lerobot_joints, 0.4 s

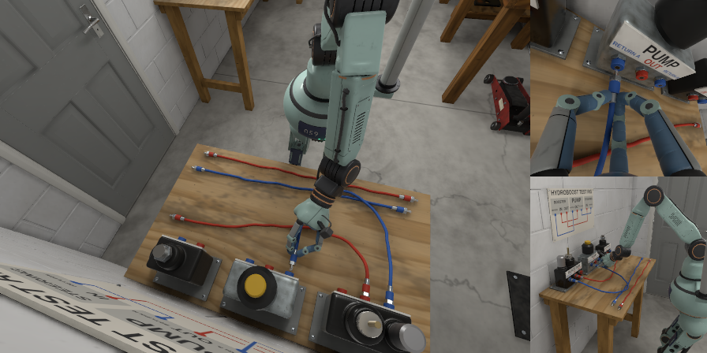R joints -13 35 121 46 -38 63, 578 27 950, 74 -27 -62, -25 -96 13, 4, tips 0 -20 145, 6 2 148, -3 3 147. Torso joints 312. Base. Camera 740 57 1631, -45 -22 -86, -29 95 -8
{"j1.pos": -13.2, "j2.pos": 35.3, "j3.pos": 121.3, "j4.pos": 46.4, "j5.pos": -38.1, "j6.pos": 62.7, "grip.pos": 3, "thumb_x.pos": 0.0, "thumb_y.pos": -19.7, "thumb_z.pos": 144.8, "index_x.pos": 6.3, "index_y.pos": 1.7, "index_z.pos": 147.6, "middle_x.pos": -3.0, "middle_y.pos": 2.7, "middle_z.pos": 146.8, "t1.pos": 311.5, "forward.pos": 0.0, "left.pos": 0.0, "turn_left.pos": 0.0}

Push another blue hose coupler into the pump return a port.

{"j1.pos": -13.4, "j2.pos": 35.7, "j3.pos": 120.1, "j4.pos": 48.6, "j5.pos": -37.9, "j6.pos": 61.3, "grip.pos": 23, "thumb_x.pos": 0.0, "thumb_y.pos": 4.3, "thumb_z.pos": 131.8, "index_x.pos": -28.8, "index_y.pos": -16.3, "index_z.pos": 114.6, "middle_x.pos": 30.1, "middle_y.pos": -17.3, "middle_z.pos": 114.8, "t1.pos": 311.6, "forward.pos": 0.1, "left.pos": 0.0, "turn_left.pos": 0.0}
